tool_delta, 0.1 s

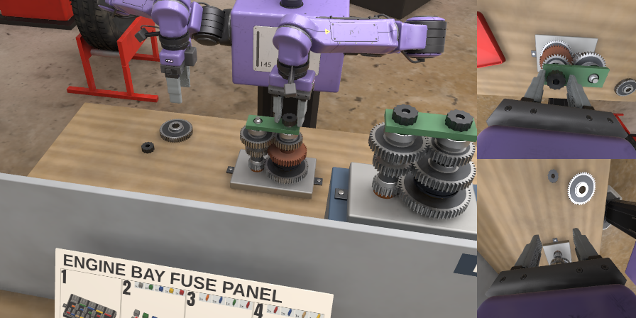R -152 641 991, 0 100 0, 20 0 98, 62. L 112 666 905, 0 100 0, -95 0 32, 44. Base. Camera 1662, -1 66 75, 100 1 0

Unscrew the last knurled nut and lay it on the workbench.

R500500500500500500500 L501500500500500574500 B500500500
